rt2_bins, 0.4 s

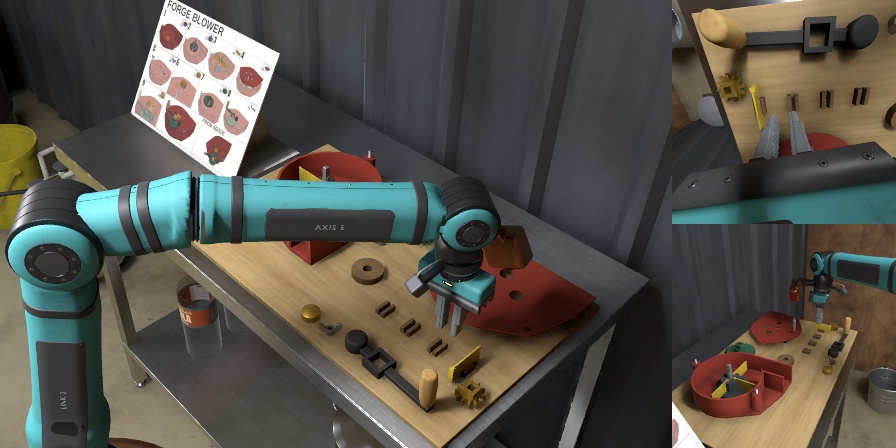R 640 -278 86, 0 1 -100, -31 95 1, 15. Base. Camera 47 -880 959, 42 66 -63, 84 -54 0

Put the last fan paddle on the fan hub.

0 127 106 118 127 127 110 220 128 128 128
